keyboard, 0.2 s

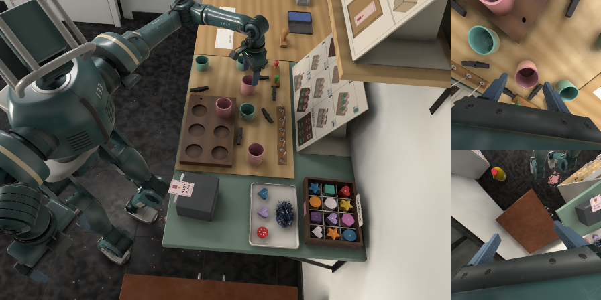R -299 714 208, 0 100 0, 48 0 88, 110. L 129 929 927, 0 100 0, -36 0 93, 73. Base. Camera 1031, 3 84 54, 100 -4 0

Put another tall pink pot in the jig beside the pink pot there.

L> d1 f2 w1
